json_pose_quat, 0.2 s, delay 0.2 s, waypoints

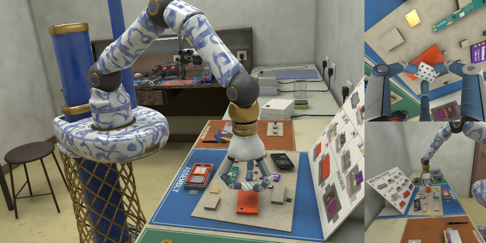R 597 61 45, 1 0 -100, 52 85 1, 37, tips 0 -24 132, 24 13 133, -24 13 132. Base. Camera 1035 -498 474, -73 61 -32, 66 74 -10
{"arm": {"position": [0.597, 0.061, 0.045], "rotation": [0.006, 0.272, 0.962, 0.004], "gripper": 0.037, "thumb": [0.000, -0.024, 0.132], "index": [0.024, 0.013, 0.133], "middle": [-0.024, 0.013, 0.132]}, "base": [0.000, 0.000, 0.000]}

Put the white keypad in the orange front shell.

{"arm": {"position": [0.498, 0.047, 0.041], "rotation": [0.000, -0.059, 0.998, -0.001], "gripper": 0.022, "thumb": [0.000, -0.024, 0.131], "index": [0.021, 0.012, 0.131], "middle": [-0.020, 0.012, 0.131]}, "base": [0.000, 0.001, 0.000]}
